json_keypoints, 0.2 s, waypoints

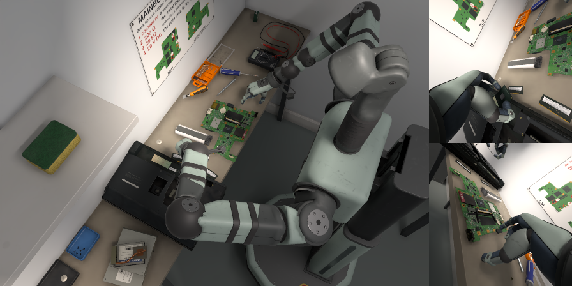R 406 -276 793, 21 17 -96, 77 58 26, 43, tips 13 1 104, 13 77 105, 5 37 62, -9 33 56. L 490 74 872, 0 0 -100, -86 52 0, 19, tips 14 -17 91, 15 -60 92, 5 -38 54, -8 -36 48. Base. Camera 130 523 1971, 24 -42 -87, -90 -44 -4
{"right": {"points": [380.9, -295.6, 908.3, 381.4, -293.8, 784.3, 429.8, -257.4, 800.9], "thumb": [12.7, 1.5, 104.4], "index": [12.5, 77.2, 105.2], "middle": [5.5, 36.7, 62.4], "ring": [-8.5, 33.3, 55.5]}, "left": {"points": [489.6, 73.3, 992.1, 473.0, 83.7, 872.2, 506.2, 63.5, 872.1], "thumb": [13.7, -17.1, 91.2], "index": [14.5, -59.5, 91.7], "middle": [5.2, -37.7, 53.9], "ring": [-8.2, -35.5, 48.1]}, "base": [0.0, 0.0, 0.000]}

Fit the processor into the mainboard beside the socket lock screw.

{"right": {"points": [381.0, -295.8, 908.1, 381.7, -293.8, 784.1, 429.7, -257.7, 800.6], "thumb": [12.7, 1.6, 104.4], "index": [12.5, 76.9, 104.8], "middle": [5.5, 36.8, 62.5], "ring": [-8.5, 33.3, 55.6]}, "left": {"points": [469.9, 29.1, 987.5, 461.1, 37.5, 867.5, 478.3, 20.9, 867.4], "thumb": [13.5, -21.2, 89.7], "index": [15.4, -53.6, 89.3], "middle": [5.2, -37.8, 53.9], "ring": [-8.2, -35.6, 48.0]}}
